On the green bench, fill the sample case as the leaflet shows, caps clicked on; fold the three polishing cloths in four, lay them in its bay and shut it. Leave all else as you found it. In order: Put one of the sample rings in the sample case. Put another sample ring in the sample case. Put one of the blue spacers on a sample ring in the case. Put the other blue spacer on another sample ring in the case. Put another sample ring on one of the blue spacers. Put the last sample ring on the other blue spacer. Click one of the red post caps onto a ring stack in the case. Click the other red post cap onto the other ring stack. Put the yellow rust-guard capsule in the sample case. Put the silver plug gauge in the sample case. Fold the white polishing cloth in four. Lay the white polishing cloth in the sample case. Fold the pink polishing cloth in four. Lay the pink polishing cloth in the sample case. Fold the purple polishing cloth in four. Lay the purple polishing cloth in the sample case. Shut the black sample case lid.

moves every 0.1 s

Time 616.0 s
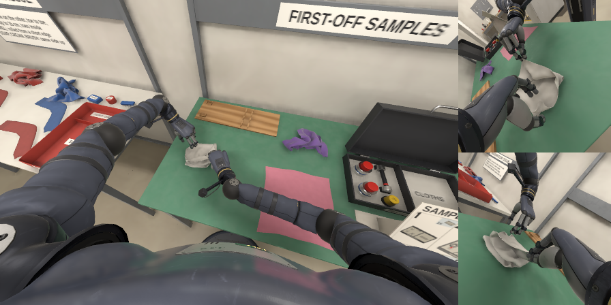C557 R476650343478582553468443575000t515544625i524547625m506550627r490543556l478542551e570618269 L443656370501600500415501553050t515486624i524421625m506420625r490460566l478461560e412578315 E506557

L503514503501505501500
L501515502500504501500
L501514501
L501511500500501500500
L501507498500501500500e533501504
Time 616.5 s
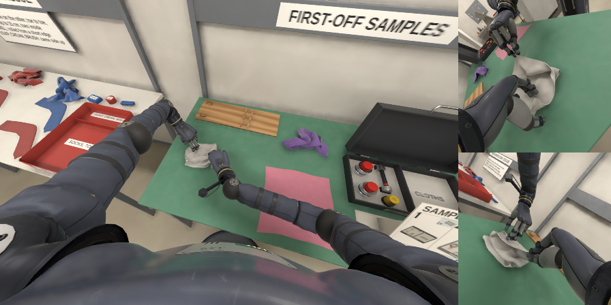C557 R476650343478582553468443575000t515544625i524547625m506550627r490543556l478542551e570618269 L443663370500600500418500557050t515486624i524421625m506420625r490460566l479461560e429581319 E506557

Le523499502
hold
hold
R500500500
hold
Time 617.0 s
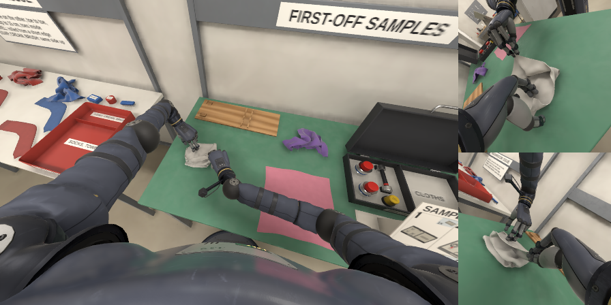C557 R476650343478582553468443575000t515544625i524547625m506550627r490543556l478542551e570618269 L443663370500600500418500558050t515486624i524421625m506420625r490460566l478461560e435580320 E506557

hold
hold
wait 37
Lt500494500i500505500m500504500
hold
Li500505500m500504500
